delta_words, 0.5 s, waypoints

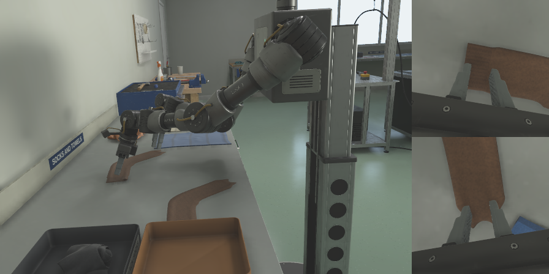R -257 463 1539, -24 94 -24, -69 0 72, 30. L -363 462 1236, -38 93 -5, -12 0 99, 30. Base. Camera 1321, -1 27 96, 100 5 0

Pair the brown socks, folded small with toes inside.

R down 21 near 1 L down 21 near 1 ccw 1
